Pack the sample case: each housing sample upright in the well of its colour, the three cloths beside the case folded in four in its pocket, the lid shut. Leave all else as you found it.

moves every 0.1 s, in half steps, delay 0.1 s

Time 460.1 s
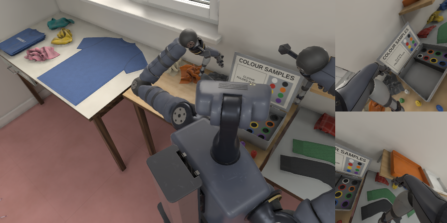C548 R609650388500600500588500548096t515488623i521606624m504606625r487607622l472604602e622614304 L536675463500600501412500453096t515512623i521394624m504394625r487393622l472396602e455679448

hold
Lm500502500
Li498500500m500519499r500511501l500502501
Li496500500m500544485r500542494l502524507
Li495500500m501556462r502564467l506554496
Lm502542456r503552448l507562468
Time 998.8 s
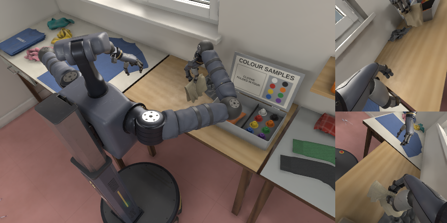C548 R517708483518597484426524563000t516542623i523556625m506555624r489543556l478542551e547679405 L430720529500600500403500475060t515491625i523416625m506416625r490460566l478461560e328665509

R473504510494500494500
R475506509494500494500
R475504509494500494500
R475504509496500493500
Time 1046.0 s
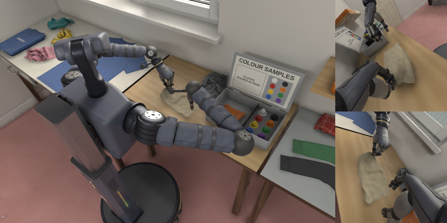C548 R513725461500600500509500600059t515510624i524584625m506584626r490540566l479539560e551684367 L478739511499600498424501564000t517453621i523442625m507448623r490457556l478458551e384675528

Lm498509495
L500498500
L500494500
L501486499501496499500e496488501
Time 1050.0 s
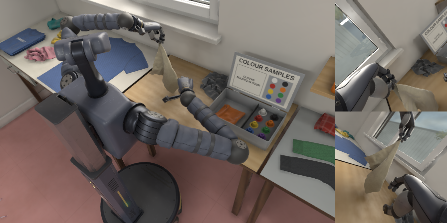C548 R500715478497585553494447585044t515518624i524577626m506577625r490540566l479539559e547695364 L476665518520597514419525446000t517452621i524444625m505451622r490457556l478458551e369634522

R496498504507498501500t500499500 L497484506501490499500t502483492
R499500504 L499492501
L499496501500498500500
R499500501 Li497513495
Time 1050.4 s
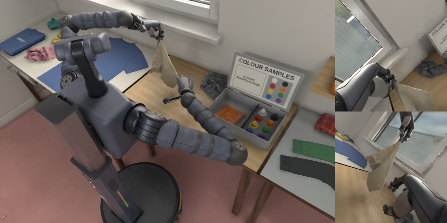C548 R500715480495582557494443582044t515517624i524577626m506576625r490540566l479539559e546697364 L476662519520597516423526441000t517451621i524444625m505451622r490457556l478458551e369632521

R499500499501500499500 L500500500t502483491m500507496
Re503494500
Le497494497
hold
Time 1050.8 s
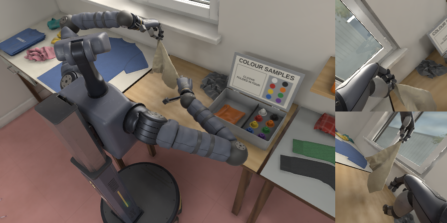C548 R499715479496582557493443582044t515517624i524577626m506576625r490540566l479539559e546696364 L476662520520597516423526441000t517451621i525444625m505451622r490457556l478458551e369631521

hold
R500500500
hold
hold
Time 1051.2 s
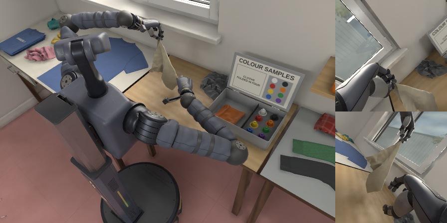C548 R499715479496582557493443582044t515517624i524577626m506576625r490540566l479539559e546696364 L476662519520597516423526441000t517451621i525444625m505451622r490457556l478458551e369631520

hold
hold
hold
hold
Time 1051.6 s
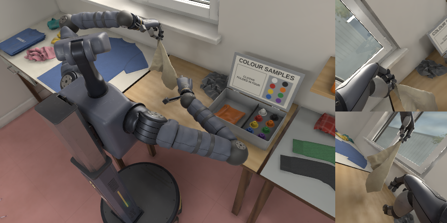C548 R499715480496582557493443582044t515517624i524577626m506576625r490540566l479539559e546696364 L476662519520597516423526441000t517451621i525444625m505451622r490457556l478458551e369631520

hold
hold
hold
hold
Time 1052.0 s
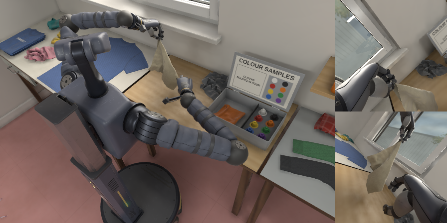C548 R499715480496582557493443582044t515517624i524577626m506576625r490540566l479539559e546696364 L476662520520597516423526441000t517451621i525444625m505451622r490457556l478458551e369631520

hold
hold
hold
hold
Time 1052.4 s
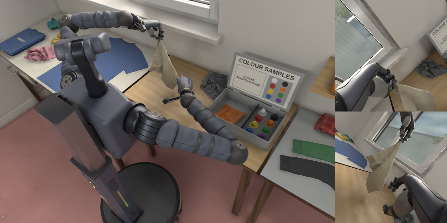C548 R499715480496582557493443582044t515517624i524577626m506576625r490540566l479539559e546696364 L476662520520597516423526441000t517451621i525444625m505451622r490457556l478458551e369631520

hold
hold
hold
hold
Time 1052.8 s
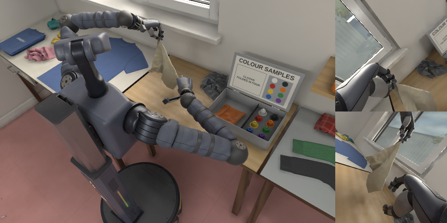C548 R499715480496582557493443582044t515517624i524577626m506576625r490540566l479539559e546696364 L476662520520597516423526441000t517451621i525444625m505451622r490457556l478458551e369631520

hold
hold
R500498500500502503500 L500500500500498500500
R500498500500504506500 L500500500500494500500
R497498500501506510500 L501500501500488500500
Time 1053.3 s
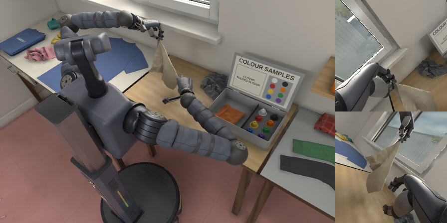C548 R499715480495582557495443582044t515517624i524577626m506576625r490540566l479539559e546697364 L476662520520597516424526440000t517451621i525444625m505451622r490457556l478458551e369631520

R497496500503510514500 L501498501500484500500i496514494
R496496499503514517500 L503498503500480500500
R494496500503516520500 L503500503500478500500
R494496500503516520500 L503500503500476500500
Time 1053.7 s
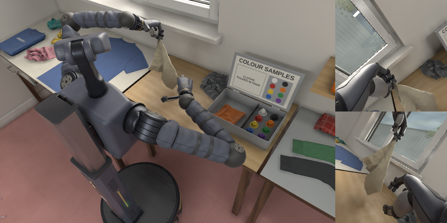C548 R499714480491580559508442581044t515517624i524577626m506576625r490540566l479539559e545700364 L476662520518597518432526431000t517451621i524444625m505451622r490457556l478458551e372629520

R496496501503516520500 L503500503500476500500
R494496503503516520500 L503500503500476500500
R494498503503516520500 L503500503501476501500
R493496501503514520500 L503500503501476501500e530480490
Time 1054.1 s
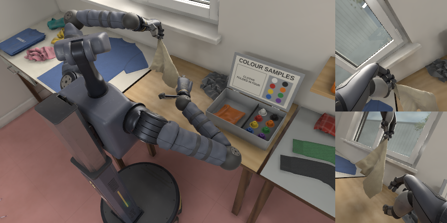C548 R497713480487577562526442578044t515517624i524577626m506576625r490540566l479539559e542706364 L476662521515597521445526420000t517451621i524444625m505451622r490457556l478458551e378625519

R493496501503514520500 L503500503500478500500
R494496503503516520500 L503498503500478500500
R494496503503516520500 L501500504500476500500
R496496504503516520500 L503500503500476500500
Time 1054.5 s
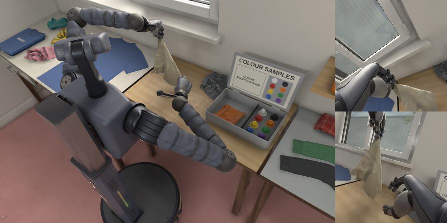C548 R496712481482574565543446572044t515517624i524577626m506576625r490540566l479539559e538713366 L477662522511597523459526412000t517451621i524444625m505451622r490457556l478458551e384622517

R493496504503516520500 L503500503500476500500
R493496504503516520500 L503500503500476500500
R493496504503516520500 L503500503500476500500e530486487
R494496506503516520500 L503500503500476500500
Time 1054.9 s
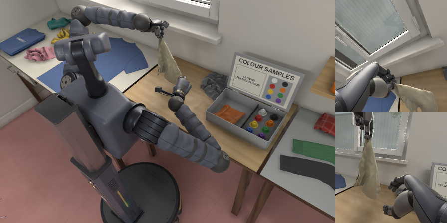C548 R495711482480569569558452565044t515517624i524577626m506576625r490540566l479539559e533720369 L477662523507597525476526406000t517451621i524444625m505451622r490457556l478458551e390620515

R494496506503516520500 L503500503501476501500
R494496506503516520500 L501500504501476501500
R494496506503516520500e476524519 L503500503500478500500
R494496506503514520500 L503500503500478500500e525482480
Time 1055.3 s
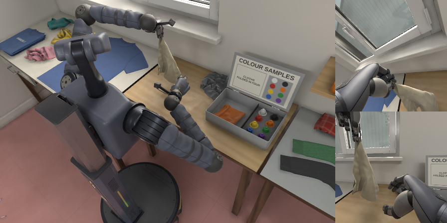C548 R493710483478564573572460557044t515517624i524577626m506576625r490540566l479539559e527726373 L478662523502596526492526404000t517451621i524444625m505451622r490457556l478458551e397618512

R494496506503514520500 L501500504500476500500e525472471
R494496506503516520500 L503498503500476500500e527470467
R493496507503516520500 L503498503500476500500e527472467
R493496510503516520500 L503500506500476500500e528474466
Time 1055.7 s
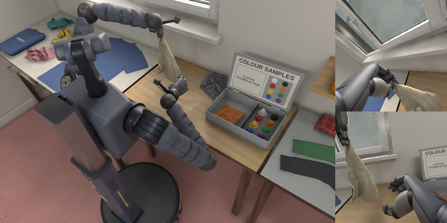C548 R492709484477559577583471547044t515517624i524577626m506576625r490540566l479539559e521731377 L478662524498597526509526404000t517451621i524444625m505451622r490457556l478458551e403613507

R493496510503516520500 L503500506500476500500e527478467
R493496510503516520500 L503500503500478500500
R493496510503516520500 L503498503500478500500
R493496510503516520500 L501500504500476500500
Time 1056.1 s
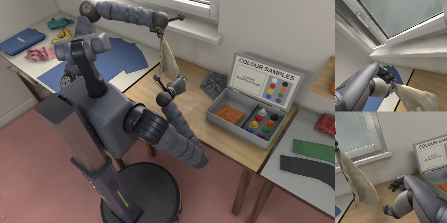C548 R491708487478553582592484535044t515517624i524577626m506576625r490540566l479539559e511737385 L479662525493597525527526407000t516451621i524444625m505451622r490457556l478458551e410609501

R492496511503516520500 L503500506500476500500
R492496511503516520500 L503500503500476500500
R492496511502514521500e465510533 L503500503500476500500
R492494511502514521500e480502534 L501500504500476500500
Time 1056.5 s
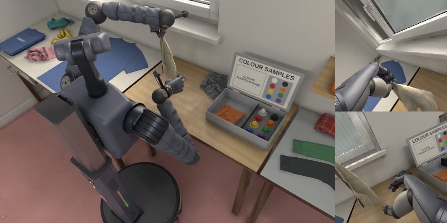C548 R489707489480549585597496525044t515517624i524577626m506576625r490540566l479539559e504740390 L479662526489597523541526413000t517451621i524444625m505451622r490457556l478458551e414611500

R490494513503516520500e492496537 L503500506500476500500
R490496513503516520500e485498535 L503500506500478500500
R490496513503516520500e471504533 L503500503500478500500e527508487
R490496513503516520500 L501498504500476500500e528502480
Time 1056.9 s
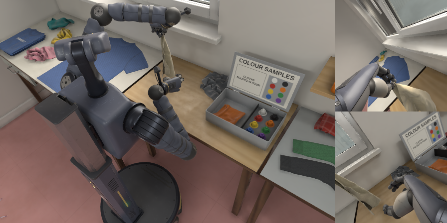C548 R487706492482545588598511514044t515517624i524577626m506576625r490540566l479539559e500740397 L479662527486597521556526421000t516451621i524444625m505451622r490457556l478458551e420613498

R490494513503516520500 L501500504500476500500e529498473
R492494514504514518500 L503500503500480500500m500508496e527496473
R493496513502512516500 L503500503500482500500e524498476
R494498509500508511500 L500498503500486500500
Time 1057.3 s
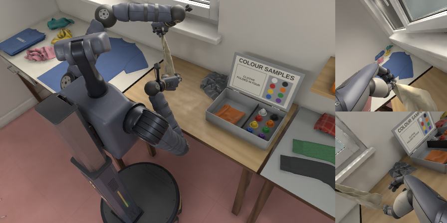C548 R486705495486540591597524504044t515517624i524577626m506576625r490540566l479539559e492741404 L480662528482597518568526431000t517451621i524444625m506450623r490457556l478458551e426613493

R496498504501506507500 L499500501500492500500
L500500500e506498494
hold
hold
